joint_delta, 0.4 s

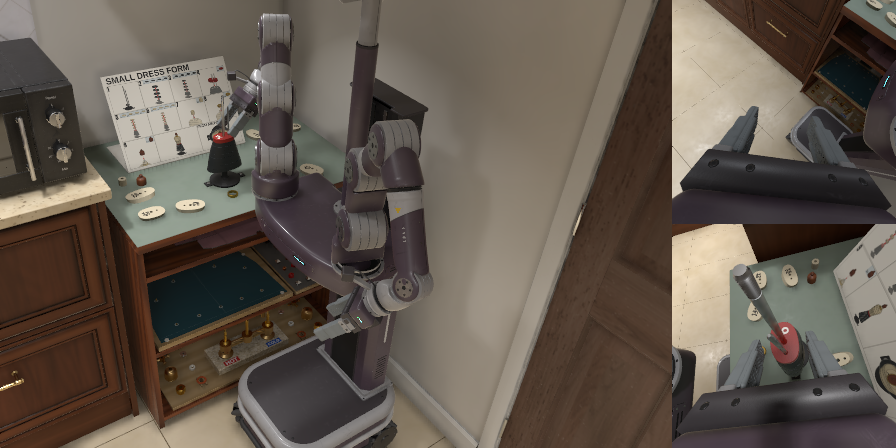R joints 119 16 0 123 -142 -71 -140, 54 -472 981, 68 1 -74, -1 -100 -2, 59. L joints 70 2 29 117 -141 -68 -152, 251 331 940, 42 -58 -70, -82 -58 -1, 69. Torso joints 603. Base. Camera 872 1086 1884, -52 -63 -58, -80 59 7

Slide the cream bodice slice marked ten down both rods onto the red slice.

R535494483467482536606500
